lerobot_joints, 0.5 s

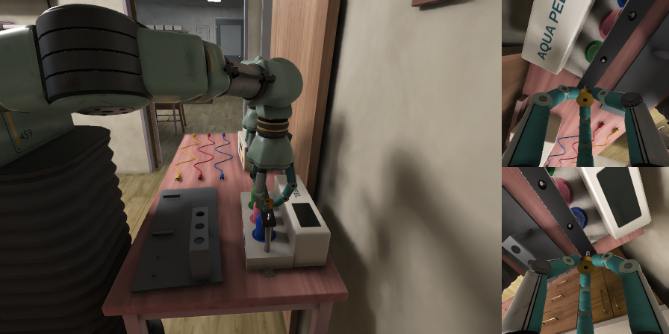R joints 103 18 -111 67 -100 96 -103, 608 -125 176, -2 0 -100, 48 -88 -1, 21, tips 0 -17 146, 16 10 145, -17 10 146. L joints 89 20 -84 67 126 -117 146, 612 130 172, -1 0 -100, -50 -87 0, 21, tips 0 18 145, 16 -9 145, -15 -9 145. Torso joints 365. Base. Camera 528 -599 475, 8 91 -42, 100 -8 2
{"right_j1.pos": 102.8, "right_j2.pos": 17.8, "right_j3.pos": -111.0, "right_j4.pos": 67.0, "right_j5.pos": -100.2, "right_j6.pos": 95.6, "right_j7.pos": -102.6, "right_grip.pos": 15, "right_thumb_x.pos": 0.0, "right_thumb_y.pos": -17.3, "right_thumb_z.pos": 145.6, "right_index_x.pos": 16.3, "right_index_y.pos": 9.7, "right_index_z.pos": 145.3, "right_middle_x.pos": -17.3, "right_middle_y.pos": 10.0, "right_middle_z.pos": 145.8, "left_j1.pos": 89.3, "left_j2.pos": 19.6, "left_j3.pos": -83.5, "left_j4.pos": 66.6, "left_j5.pos": 126.2, "left_j6.pos": -117.3, "left_j7.pos": 146.1, "left_grip.pos": 15, "left_thumb_x.pos": 0.0, "left_thumb_y.pos": 18.4, "left_thumb_z.pos": 145.1, "left_index_x.pos": 16.2, "left_index_y.pos": -9.0, "left_index_z.pos": 145.3, "left_middle_x.pos": -15.3, "left_middle_y.pos": -9.5, "left_middle_z.pos": 145.4, "t1.pos": 364.6, "forward.pos": 0.0, "left.pos": 0.0, "turn_left.pos": 0.0}

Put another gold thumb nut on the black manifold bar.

{"right_j1.pos": 102.4, "right_j2.pos": 17.3, "right_j3.pos": -111.0, "right_j4.pos": 65.9, "right_j5.pos": -100.4, "right_j6.pos": 94.9, "right_j7.pos": -104.3, "right_grip.pos": 5, "right_thumb_x.pos": 0.0, "right_thumb_y.pos": 0.1, "right_thumb_z.pos": 136.7, "right_index_x.pos": -6.6, "right_index_y.pos": -0.6, "right_index_z.pos": 132.3, "right_middle_x.pos": 6.7, "right_middle_y.pos": -4.1, "right_middle_z.pos": 130.8, "left_j1.pos": 89.3, "left_j2.pos": 19.6, "left_j3.pos": -83.5, "left_j4.pos": 66.5, "left_j5.pos": 126.3, "left_j6.pos": -117.3, "left_j7.pos": 146.0, "left_grip.pos": 4, "left_thumb_x.pos": 0.0, "left_thumb_y.pos": -1.2, "left_thumb_z.pos": 134.3, "left_index_x.pos": -9.9, "left_index_y.pos": 5.0, "left_index_z.pos": 128.3, "left_middle_x.pos": 11.1, "left_middle_y.pos": 5.3, "left_middle_z.pos": 127.5, "t1.pos": 364.6, "forward.pos": 0.0, "left.pos": 0.0, "turn_left.pos": 0.0}
